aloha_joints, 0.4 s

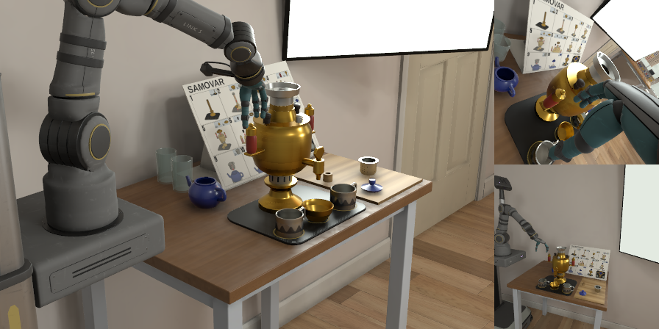R joints -19 6 -36 114 43 38 -65, 487 -40 278, 0 1 -100, 94 34 0, 72, tips 13 -3 104, 20 81 106, 5 82 105. Torso joints 567. Base. Camera -635 -1057 730, 69 64 -35, 68 -74 -1
[-0.332, 0.108, -0.626, 1.986, 0.752, 0.659, -1.135, 0.89, 0.013, -0.003, 0.104, 0.020, 0.081, 0.106, 0.005, 0.082, 0.105, 0.567, 0.000, 0.000, 0.000]

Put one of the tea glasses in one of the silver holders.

[-0.619, 0.086, -0.542, 2.027, 0.270, 0.408, -0.304, 0.89, 0.013, -0.003, 0.104, 0.020, 0.081, 0.106, 0.005, 0.082, 0.106, 0.567, 0.000, 0.000, 0.000]
